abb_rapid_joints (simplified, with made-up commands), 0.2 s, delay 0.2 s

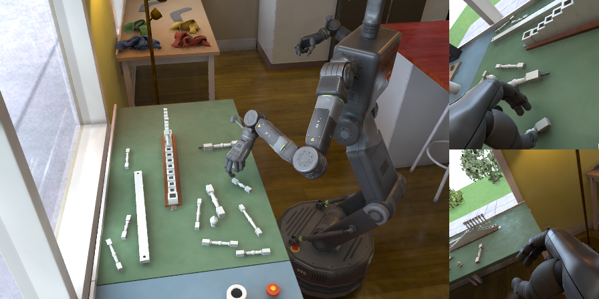R joints 0 52 17 105 111 -76 14, 371 -293 1077, -22 84 -50, 97 25 0, 24, tips 15 27 124, 24 66 125, 6 66 125, -10 40 66, -22 39 59. L joints -17 50 1 122 11 -105 97, 271 464 865, -5 0 -100, -17 -99 1, 33, tips 15 -23 124, 24 -71 126, 6 -70 126, -10 -40 66, -22 -39 60. Torso joints 376. Base. Camera -414 1511 1893, 46 -66 -59, -82 -58 0
T_ROB_R: MoveAbsJ [0.3,51.6,16.5,104.9,110.6,-75.5,13.5], v10, fine, tool0;
T_ROB_R: g_MoveTo 24.3;
T_ROB_R: Set_thumb [14.8,27.1,124.2];
T_ROB_R: Set_index [23.7,66.4,125.2];
T_ROB_R: Set_middle [6.3,66.4,125.1];
T_ROB_R: Set_ring [-9.7,40.0,66.0];
T_ROB_R: Set_little [-21.6,39.1,59.2];
T_ROB_L: MoveAbsJ [-17.2,49.6,0.6,122.4,11.4,-104.7,97.0], v10, fine, tool0;
T_ROB_L: g_MoveTo 32.7;
T_ROB_L: Set_thumb [14.9,-22.8,124.3];
T_ROB_L: Set_index [23.9,-70.7,125.6];
T_ROB_L: Set_middle [6.4,-70.3,125.6];
T_ROB_L: Set_ring [-10.0,-40.0,66.1];
T_ROB_L: Set_little [-21.6,-38.7,60.0];
Set_torso [376.4];
Set_base [0.0,0.0,0.0];

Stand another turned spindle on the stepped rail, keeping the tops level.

T_ROB_R: g_MoveTo 24.4;
T_ROB_R: Set_thumb [15.5,26.5,124.3];
T_ROB_R: Set_index [23.7,66.5,125.2];
T_ROB_R: Set_middle [6.3,66.6,125.2];
T_ROB_R: Set_ring [-9.8,40.0,66.2];
T_ROB_R: Set_little [-21.3,39.1,58.5];
T_ROB_L: MoveAbsJ [-16.1,49.2,-0.9,121.1,10.7,-104.8,96.8], v30, fine, tool0;
T_ROB_L: g_MoveTo 32.3;
T_ROB_L: Set_thumb [14.6,-22.7,124.3];
T_ROB_L: Set_index [23.9,-70.8,125.6];
T_ROB_L: Set_middle [6.6,-70.4,125.8];
T_ROB_L: Set_ring [-10.1,-40.0,65.9];
T_ROB_L: Set_little [-21.2,-39.2,59.6];
